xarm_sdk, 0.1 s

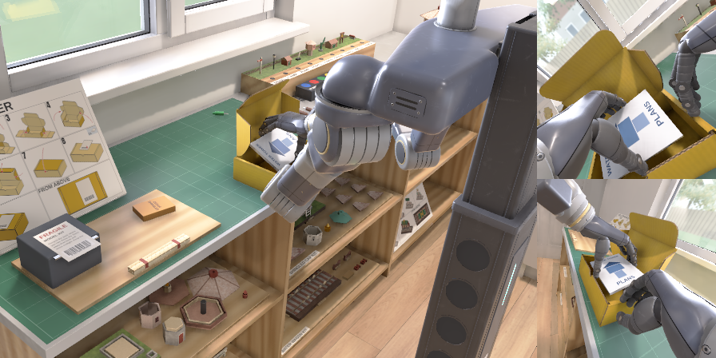R 462 -316 832, 0 50 -87, 62 68 39, 16, tips 15 32 124, 21 62 126, 4 62 125, -12 63 122, -27 65 109. L 499 -195 846, 42 -1 -91, -91 3 -42, 96, tips 16 14 123, 21 -103 125, 4 -103 126, -12 -101 122, -28 -97 106. Base. Camera -336 979 1572, 52 -69 -50, -78 -62 6
right.set_servo_cartesian([462.4, -315.5, 831.7, 155.6, -18.1, 145.5])
right.set_gripper_position(138)
right.move_thumb(14.9, 31.7, 124.3)
right.move_index(21.1, 62.4, 125.9)
right.move_middle(3.9, 62.1, 125.3)
right.move_ring(-12.3, 62.7, 121.7)
right.move_little(-27.0, 65.0, 109.3)
left.set_servo_cartesian([499.3, -195.1, 846.1, -155.2, -0.1, -91.8])
left.set_gripper_position(850)
left.move_thumb(15.7, 13.5, 122.6)
left.move_index(21.4, -102.7, 124.8)
left.move_middle(4.0, -102.9, 126.0)
left.move_ring(-12.2, -100.9, 121.7)
left.move_little(-27.6, -96.6, 106.3)
base.move(0.0, 0.0, 0.0)

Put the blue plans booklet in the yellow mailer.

right.set_servo_cartesian([462.7, -315.3, 822.4, 156.9, -18.3, 144.8])
right.set_gripper_position(105)
right.move_thumb(14.6, 31.7, 124.3)
right.move_index(20.1, 54.4, 123.9)
right.move_middle(4.0, 61.7, 124.8)
right.move_ring(-12.3, 62.9, 121.7)
right.move_little(-27.0, 64.9, 109.3)
left.set_servo_cartesian([499.4, -195.1, 822.6, -161.0, -0.1, -91.8])
left.set_gripper_position(764)
left.move_thumb(16.1, -2.5, 126.4)
left.move_index(20.9, -89.3, 127.6)
left.move_middle(3.9, -101.4, 125.4)
left.move_ring(-12.2, -99.6, 121.9)
left.move_little(-27.9, -98.2, 106.1)
base.move(-0.1, 0.0, 0.0)
